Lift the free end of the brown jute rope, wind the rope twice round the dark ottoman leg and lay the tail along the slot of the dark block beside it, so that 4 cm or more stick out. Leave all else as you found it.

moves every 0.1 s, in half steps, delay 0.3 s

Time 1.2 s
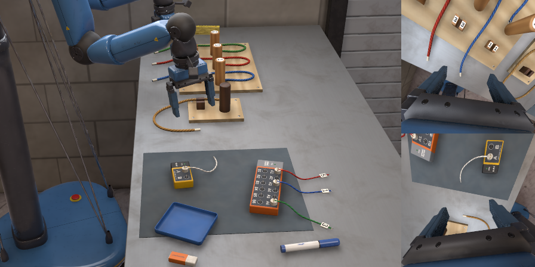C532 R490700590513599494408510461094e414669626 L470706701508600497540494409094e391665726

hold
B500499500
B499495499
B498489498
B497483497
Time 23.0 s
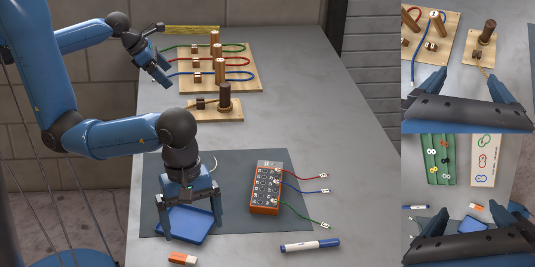C532 R489700469512599493404510475094e419669515 L471706651561579511507508401094e358668626

hold
hold
hold
hold
hold
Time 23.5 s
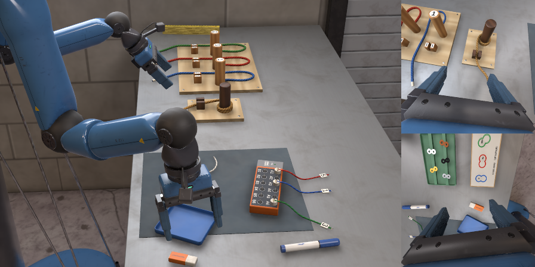C532 R489700469512599493404510475094e419669515 L471706651561579511507508401094e358668626

done
